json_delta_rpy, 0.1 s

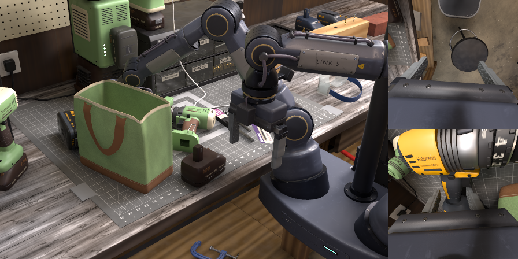R 352 -711 60, 22 -54 -81, 35 82 -45, 55. L 374 -47 280, 0 0 -100, 0 100 0, 110. Camera 1023 521 839, -56 -65 -52, -76 64 1

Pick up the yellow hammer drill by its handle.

{"right": {"position": {"x": 1.1, "y": -3.9, "z": -7.8}, "rotation": {"roll": 0.0, "pitch": 0.0, "yaw": 0.2}}}
